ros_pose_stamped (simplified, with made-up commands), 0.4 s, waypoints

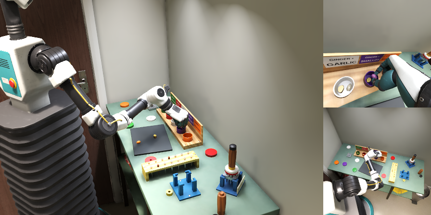R 439 -508 58, 20 6 -98, 27 -96 0, 4, tips 15 32 124, 16 56 126, 7 46 63, -10 42 56, -22 42 51. Base. Camera -712 -1261 873, 71 54 -46, 58 -81 -6
pose: {position: {x: 0.4389, y: -0.5083, z: 0.0582}, orientation: {x: -0.986, y: -0.133, z: -0.103, w: 0.015}}
gripper: {position: 0.0038}
thumb: {thumb_x: 0.0150, thumb_y: 0.0321, thumb_z: 0.1239}
index: {index_x: 0.0160, index_y: 0.0562, index_z: 0.1255}
middle: {middle_x: 0.0067, middle_y: 0.0456, middle_z: 0.0630}
ring: {ring_x: -0.0099, ring_y: 0.0424, ring_z: 0.0558}
little: {little_x: -0.0218, little_y: 0.0416, little_z: 0.0507}
base: {forward: 0.0000, left: 0.0000, turn_left: 0.000}

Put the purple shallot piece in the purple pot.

pose: {position: {x: 0.4388, y: -0.5081, z: 0.0631}, orientation: {x: -0.986, y: -0.133, z: -0.103, w: 0.015}}
gripper: {position: 0.0185}
thumb: {thumb_x: 0.0154, thumb_y: 0.0206, thumb_z: 0.1242}
index: {index_x: 0.0149, index_y: 0.0713, index_z: 0.1249}
middle: {middle_x: 0.0067, middle_y: 0.0456, middle_z: 0.0650}
ring: {ring_x: -0.0099, ring_y: 0.0413, ring_z: 0.0578}
little: {little_x: -0.0218, little_y: 0.0406, little_z: 0.0517}
base: {forward: 0.0000, left: 0.0000, turn_left: 0.001}
